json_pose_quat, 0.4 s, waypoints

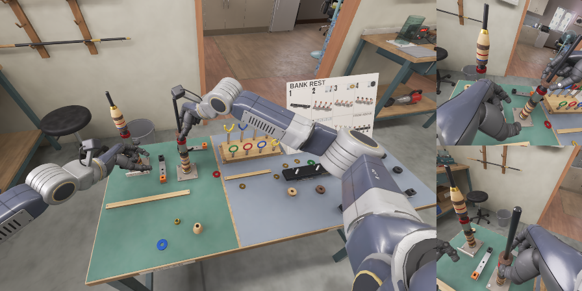R 619 1 218, -4 47 -88, 100 9 0, 16, tips 15 24 125, 15 66 125, 7 45 63, -10 43 56, -22 42 51. L 549 118 178, 12 -77 -63, -99 -16 1, 27, tips 16 -18 125, 15 -76 126, 6 -44 74, -10 -40 66, -21 -39 60. Base. Head -12 45. Camera 113 -16 646, 69 -15 -71, -21 -98 0
{"right": {"position": [0.619, 0.001, 0.218], "rotation": [0.177, -0.655, -0.716, -0.165], "gripper": 0.016, "thumb": [0.015, 0.024, 0.125], "index": [0.015, 0.066, 0.125], "middle": [0.007, 0.045, 0.063], "ring": [-0.010, 0.043, 0.056], "little": [-0.022, 0.042, 0.051]}, "left": {"position": [0.549, 0.118, 0.178], "rotation": [0.284, 0.690, -0.582, 0.324], "gripper": 0.027, "thumb": [0.016, -0.018, 0.125], "index": [0.015, -0.076, 0.126], "middle": [0.006, -0.044, 0.074], "ring": [-0.010, -0.040, 0.066], "little": [-0.021, -0.039, 0.060]}, "base": [0.000, 0.000, 0.000], "head": [-0.208, 0.787]}

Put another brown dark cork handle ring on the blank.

{"right": {"position": [0.619, 0.002, 0.217], "rotation": [0.178, -0.655, -0.716, -0.164], "gripper": 0.000, "thumb": [0.016, 0.036, 0.121], "index": [0.016, 0.054, 0.122], "ring": [-0.010, 0.044, 0.056]}, "left": {"position": [0.424, 0.172, 0.222], "rotation": [0.178, 0.656, -0.715, 0.164], "middle": [0.006, -0.043, 0.073], "ring": [-0.010, -0.040, 0.065]}}
